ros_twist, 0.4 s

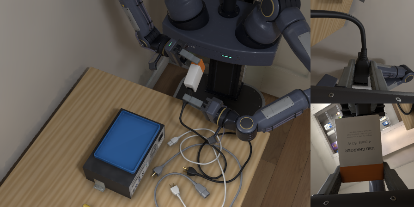R 365 3 203, 30 95 2, -34 12 -93, 68. L 481 9 151, -22 -98 -4, 34 -11 93, 26. Camera 1362 299 1391, -54 -25 -81, -38 92 -3

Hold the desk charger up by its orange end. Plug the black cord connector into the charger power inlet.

right_twist: {linear: {x: 0.000, y: 0.000, z: 0.000}, angular: {x: 0.00, y: 0.00, z: 0.00}}
right_gripper: {position: 0.058}
left_twist: {linear: {x: -0.013, y: 0.001, z: 0.004}, angular: {x: 0.00, y: 0.00, z: 0.00}}
left_gripper: {position: 0.000}
